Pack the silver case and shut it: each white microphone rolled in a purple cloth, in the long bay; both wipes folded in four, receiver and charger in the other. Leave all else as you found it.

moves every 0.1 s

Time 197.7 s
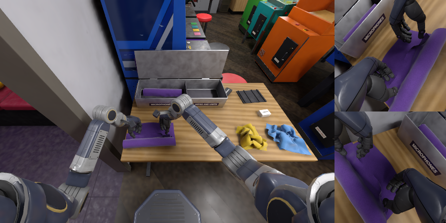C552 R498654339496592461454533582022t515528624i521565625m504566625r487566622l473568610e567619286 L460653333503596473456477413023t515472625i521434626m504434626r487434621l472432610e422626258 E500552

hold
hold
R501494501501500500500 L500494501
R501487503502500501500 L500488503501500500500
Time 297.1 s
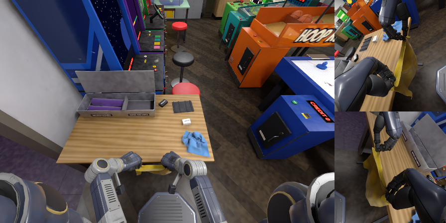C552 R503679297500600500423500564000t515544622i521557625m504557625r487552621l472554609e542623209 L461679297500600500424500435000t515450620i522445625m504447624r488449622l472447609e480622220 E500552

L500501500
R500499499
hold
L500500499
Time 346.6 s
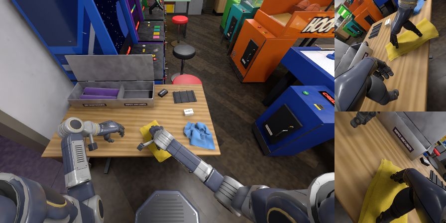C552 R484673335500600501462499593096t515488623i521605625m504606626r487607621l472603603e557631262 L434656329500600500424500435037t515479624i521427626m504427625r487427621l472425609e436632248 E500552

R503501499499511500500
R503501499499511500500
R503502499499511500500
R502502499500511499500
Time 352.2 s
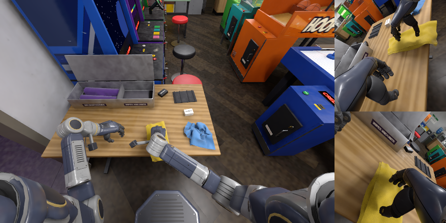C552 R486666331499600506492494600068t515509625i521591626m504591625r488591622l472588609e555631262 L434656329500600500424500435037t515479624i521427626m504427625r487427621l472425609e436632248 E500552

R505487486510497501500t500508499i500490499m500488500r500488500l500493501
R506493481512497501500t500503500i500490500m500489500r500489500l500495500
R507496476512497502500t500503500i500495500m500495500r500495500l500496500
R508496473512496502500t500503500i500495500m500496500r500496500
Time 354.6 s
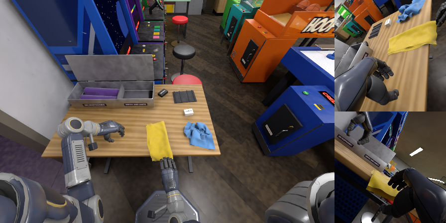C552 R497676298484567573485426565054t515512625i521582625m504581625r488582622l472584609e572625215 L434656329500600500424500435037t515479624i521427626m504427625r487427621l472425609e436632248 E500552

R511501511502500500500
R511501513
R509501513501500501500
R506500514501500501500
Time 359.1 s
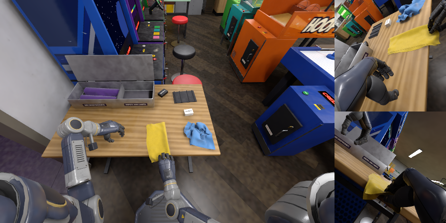C552 R493674309483565575486424563002t515535626i521552626m504553627r487549622l472550610e569628222 L434656329500600500424500435037t515479624i521427626m504427625r487427621l472425609e436632248 E500552

Rt502528489i498485494m501491495
Rt503531488i499485494m501490496
Rm501491496
Ri496488495
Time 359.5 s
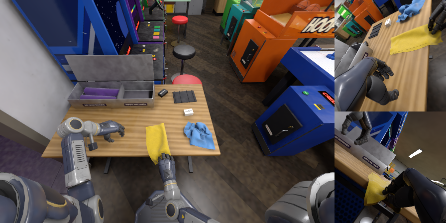C552 R493674309483565574486424563000t513538625i526546624m504553627r487548622l472549610e569628222 L434656329500600500424500435037t515479624i521427626m504427625r487427621l472425609e436632248 E500552

Ri494491496m501490495
hold
Ri497488495
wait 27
R500497500499500500500
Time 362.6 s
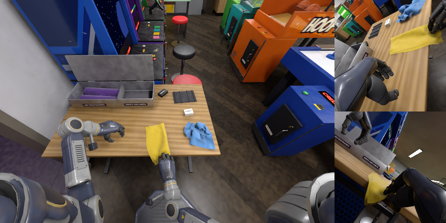C552 R493674308483565574486424563000t511539625i523548625m504553627r487547622l472549610e569628222 L434656329500600500424500435037t515479624i521427626m504427625r487427621l472425609e436632248 E500552

R500494501498500500500
R500490502496500499500
R501487501495500499500
R500487501494500499500
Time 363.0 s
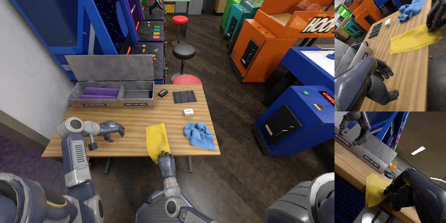C552 R493670309484570570485428568000t511539625i523548625m504553627r487547622l472549610e569627219 L434656329500600500424500435037t515479624i521427626m504427625r487427621l472425609e436632248 E500552

R500488501494500498500
R500488503494500498500
R500489504494500499500
R499490505494500499500
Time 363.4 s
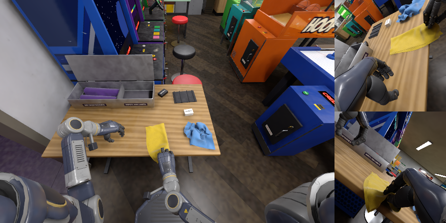C552 R493666311486577563483436575000t511539625i523548625m504553627r487547622l472549610e568625215 L434656329500600500424500435037t515479624i521427626m504427625r487427621l472425609e436632248 E500552

R499490505493500499500
R499491506494500499500e489500495
R499493505495500499500
R499495504497500499500
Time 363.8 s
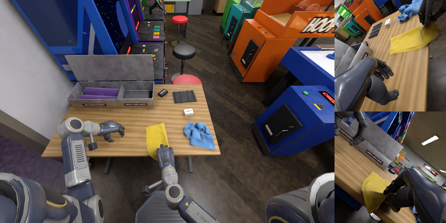C552 R493663313488582556482443580000t511539625i523548625m504553627r487547622l472549610e564625213 L434656329500600500424500435037t515479624i521427626m504427625r487427621l472425609e436632248 E500552

R499496503498500500500
R500498501499500500500
hold
hold
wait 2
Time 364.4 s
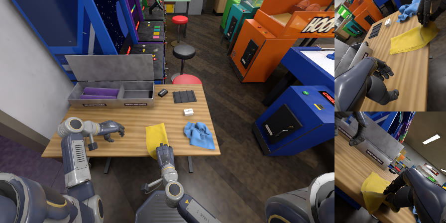C552 R492662314488583555482444581000t511539625i523548625m504553627r487547622l472549610e563626214 L434656329500600500424500435037t515479624i521427626m504427625r487427621l472425609e436632248 E500552

R500497501498500499500
R500494503496500499500
R500491506493500499500
R499490508492500498500
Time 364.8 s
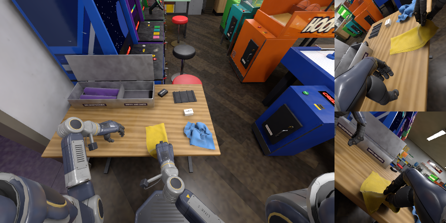C552 R492660316489587548482451585000t511539625i523548625m504553627r487547622l472549610e562626215 L434656329500600500424500435037t515479624i521427626m504427625r487427621l472425609e436632248 E500552

R498489509491500498500
R499489509491500498500
R498490509491500498500
R498492509491500498500
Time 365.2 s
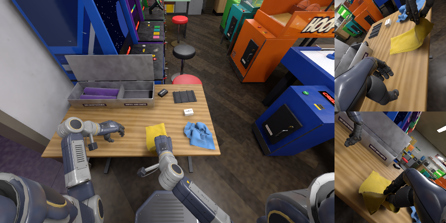C552 R491656320492593536480464591000t511539625i523548625m504553627r487547622l472549610e560630224 L434656329500600500424500435037t515479624i521427626m504427625r487427621l472425609e436632248 E500552

R498493510491500498500
R498493511491500498500
R498494511490500498500
R498496511490500498500
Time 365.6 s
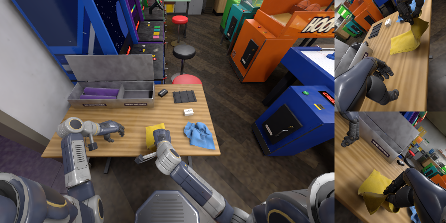C552 R490654324495597522479478595000t511539625i523548625m504553627r487547622l472549610e558633239 L434656329500600500424500435037t515479624i521427626m504427625r487427621l472425609e436632248 E500552

R498496512491500498500
R497496513491500498500
R497496514491500498500
R498497514491500498500
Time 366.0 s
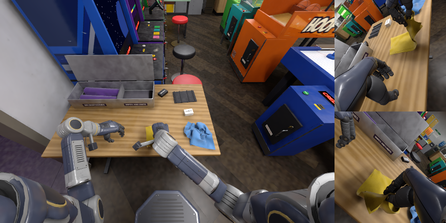C552 R489652330499600508479492597000t511539625i523548625m504553627r487547622l472549610e556632256 L434656329500600500424500435037t515479624i521427626m504427625r487427621l472425609e436632248 E500552

R498497514491500498500
R497498514491500498500
R497500515491500498500
R497502515491500499500
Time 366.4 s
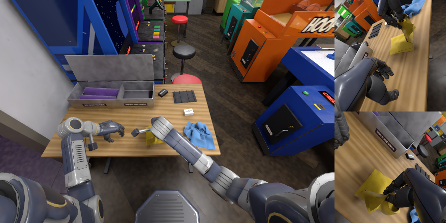C552 R488652335502600496479504598000t511539625i523548625m504553627r487547622l472549610e554628270 L434656329500600500424500435037t515479624i521427626m504427625r487427621l472425609e436632248 E500552

R498504515491500499500
R498505515491500498500
R497506515491500498500
R497507514492500498500
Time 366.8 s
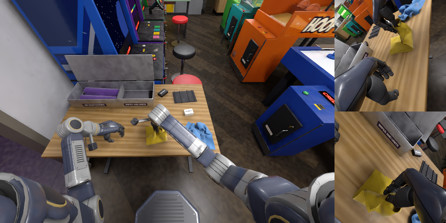C552 R486655342505598480479521596000t511539625i523548625m504553627r487547622l472549610e550623280 L434656329500600500424500435037t515479624i521427626m504427625r487427621l472425609e436632248 E500552

R498508513492500499500
R498508512492500499500
R498509511493500499500
R498511511493500498500
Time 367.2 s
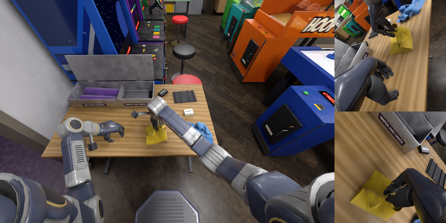C552 R485659347507595468480533592000t511539625i523548625m504553627r487547622l472549610e546618288 L434656329500600500424500435037t515479624i521427626m504427625r487427621l472425609e437632248 E500552

R498512509493500498500
R499511508494500499500
R500508505496500500500
R501505503498500500500
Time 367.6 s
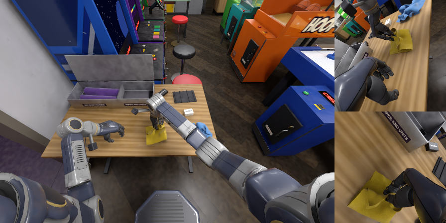C552 R484664350509591460480541589000t511539625i523548625m504553627r487547622l472549610e542614292 L434656329500600500424500435037t515479624i521427626m504427625r487427621l472425609e437632248 E500552

R501502501
hold
hold
hold
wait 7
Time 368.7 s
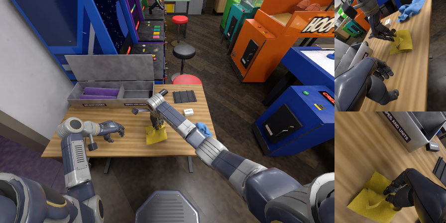C552 R484664350509591460480541589000t511539625i523548625m504553627r487547622l472549610e542614293 L434656329500600500424500435037t515479624i521427626m504427625r487427621l472425609e437632248 E500552

R501500499499502500500
R501500499498505500500
R501499499498508500500
R501499500498510500500
